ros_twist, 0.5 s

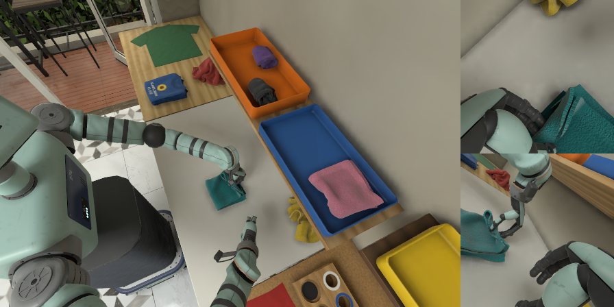R 529 -241 903, 12 24 -96, 69 68 26, 33, tips 12 16 104, 18 62 105, 3 62 105. L 571 -32 819, -40 -11 -91, -91 -5 40, 23, tips 12 -22 104, 17 -57 106, 3 -57 105. Base. Camera 405 -358 1696, 21 46 -86, 92 -39 1

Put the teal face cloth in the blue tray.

right_twist: {linear: {x: 0.000, y: 0.000, z: 0.000}, angular: {x: 0.00, y: 0.00, z: 0.00}}
right_gripper: {position: 0.033}
right_thumb: {thumb_x: 0.000, thumb_y: 0.000, thumb_z: 0.000}
right_index: {index_x: 0.000, index_y: 0.000, index_z: 0.000}
right_middle: {middle_x: 0.000, middle_y: 0.000, middle_z: 0.000}
left_twist: {linear: {x: 0.037, y: 0.002, z: 0.001}, angular: {x: 0.00, y: -0.17, z: 0.00}}
left_gripper: {position: 0.025}
left_thumb: {thumb_x: 0.000, thumb_y: 0.003, thumb_z: 0.000}
left_index: {index_x: 0.000, index_y: -0.002, index_z: 0.000}
left_middle: {middle_x: 0.000, middle_y: 0.000, middle_z: 0.000}
cmd_vel: {linear: {x: 0.000, y: 0.000}, angular: {z: 0.000}}
